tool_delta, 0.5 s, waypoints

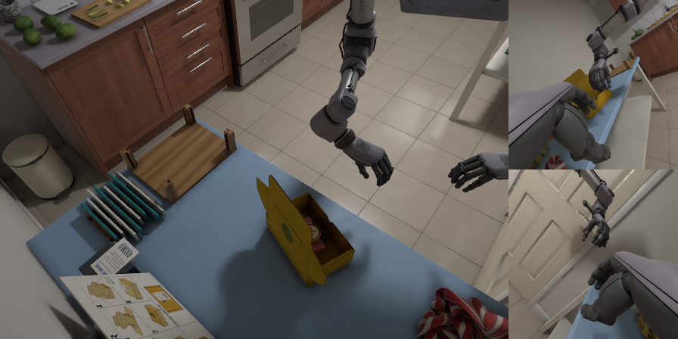R 309 821 627, 27 92 -29, 82 -37 -43, 35, tips 15 22 124, 23 72 125, 5 73 125, -13 73 122, -34 73 109. L 539 789 576, -42 91 -2, 91 42 3, 68, tips 15 -5 124, 24 -88 126, 5 -88 126, -15 -89 122, -37 -88 109. Base. Camera 963, -5 78 63, 100 6 0

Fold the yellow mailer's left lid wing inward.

R499500500500500500501t500499500i500501500m500500500r500499500l500500500 L498499500500500500500t500500500i500500500m500500500r500500500l500500500 B561487392
